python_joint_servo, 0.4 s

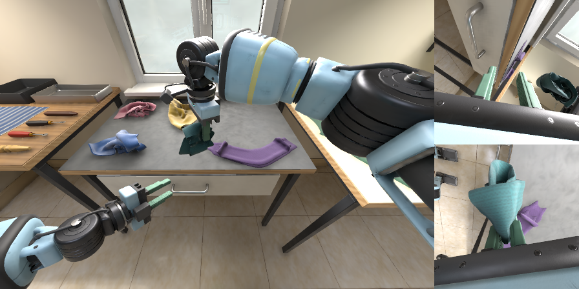R joints 138 -1 -91 60 -79 94 -55, 588 38 327, 0 0 -100, 90 44 0, 11. L joints 85 69 -85 133 -23 -26 11, 485 160 189, 72 -62 -31, 40 1 92, 37. Torso joints 257. Base. Head 0 43. Camera 242 0 609, 73 0 -68, 0 -100 0
right.servo_j([2.403, -0.017, -1.597, 1.046, -1.381, 1.646, -0.955])
right.gripper.move(0.011)
left.servo_j([1.479, 1.206, -1.489, 2.321, -0.397, -0.454, 0.193])
left.gripper.move(0.037)
torso.move(0.257)
base.move(0.000, 0.000, 0.000)
head.move(-0.001, 0.750)

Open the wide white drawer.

right.servo_j([2.403, -0.018, -1.596, 1.043, -1.379, 1.648, -0.957])
right.gripper.move(0.006)
left.servo_j([1.338, 1.112, -1.488, 2.260, -0.584, -0.591, 0.164])
left.gripper.move(0.043)
